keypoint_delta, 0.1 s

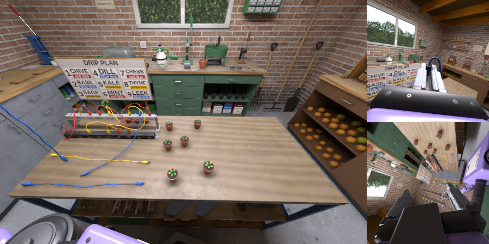R 422 49 72, -65 51 56, -37 44 -82, 94. L -572 51 312, 68 -17 71, 72 0 -69, 14. Base. Head 15 42. Camera 610, 0 67 74, 100 0 0

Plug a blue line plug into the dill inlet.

R500500500 L500500500490500509510500491 B500500500
